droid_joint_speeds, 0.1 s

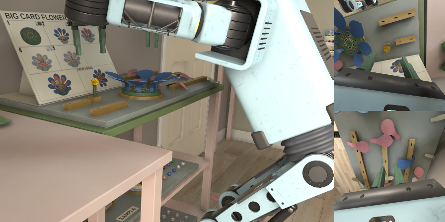R joints 145 37 -105 91 109 -90 -51, 549 -207 978, -1 -1 -100, 98 21 -2, 24. L joints 131 49 -83 101 -76 104 -152, 495 254 981, -8 -4 -100, 45 89 -7, 67. Torso joints 342. Base. Camera -219 1121 1085, 44 -86 -25, -88 -47 5

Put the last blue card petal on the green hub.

[-0.12, -0.15, -0.07, -0.32, -0.07, 0.06, 0.56, 0.78, 0.02, 0.25, 0.07, 0.21, -0.15, 0.04, -0.44, 0.39, 0.001, 0.000, 0.000, 0.00]
